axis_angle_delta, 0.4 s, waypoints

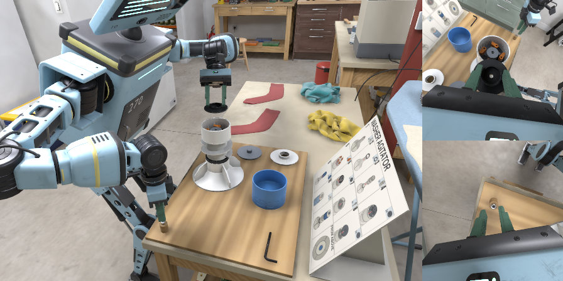R 344 -364 846, 0 0 -100, -51 86 0, 27. L 395 14 1026, 18 -69 -71, -97 -25 0, 45. Camera 697 -890 1443, -29 81 -51, 95 31 -5

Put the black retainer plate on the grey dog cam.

right position: 0.0 0.0 0.0
left position: 0.8 -2.9 -0.3; rotation: 0.86 -0.48 0.18 0.5; gripper: 3.3
